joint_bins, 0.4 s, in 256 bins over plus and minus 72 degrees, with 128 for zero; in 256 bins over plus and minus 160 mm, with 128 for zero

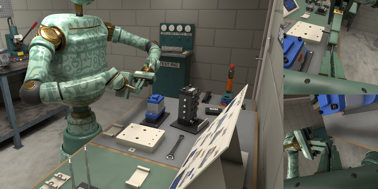R joints 46 51 -48 110 127 -69 -127, 431 -104 144, -1 87 -50, 1 -50 -87, 4. L joints 74 33 -90 104 -77 27 -53, 429 -64 129, 1 -91 -42, -100 -1 0, 5. Torso joints 351. Base. Camera 908 -999 506, -41 84 -35, 90 43 0

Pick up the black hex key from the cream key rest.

128 128 128 128 128 128 128 0 128 128 128 128 128 128 128 69 128 128 128 128
